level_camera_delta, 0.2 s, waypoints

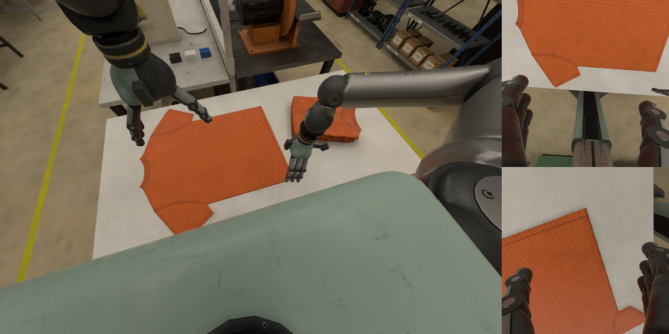R 156 591 314, -14 99 -6, 5 -6 -100, 126, tips 0 -75 145, 23 74 147, 0 74 147, -23 74 147. L -173 292 250, 0 100 0, 96 0 29, 126, tips 0 76 145, 23 -74 147, 0 -74 147, -23 -74 147. Base. Camera 740, 0 90 44, 100 0 0

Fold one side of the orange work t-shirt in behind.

R504503504505487494500i500500500m500500500 L500500500500500500500 B500500500
